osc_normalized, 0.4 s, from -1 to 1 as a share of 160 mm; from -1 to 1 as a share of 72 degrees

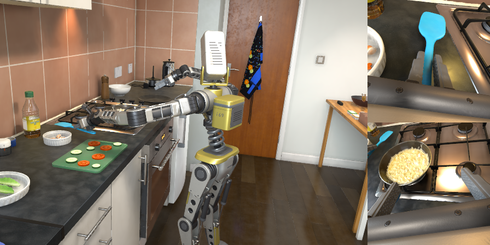R 488 -33 229, 65 55 -53, 64 -77 0, 110. L 597 499 44, 88 10 -46, 11 -99 0, 17. Base. Camera -875 1533 618, 56 -78 -29, -80 -60 6

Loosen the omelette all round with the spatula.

[0.000, 0.000, 0.000, 0.000, 0.000, 0.000, -1.00, -0.261, -0.027, 0.515, -0.008, 0.098, -0.053, 1.00, 0.000, 0.000, 0.000]
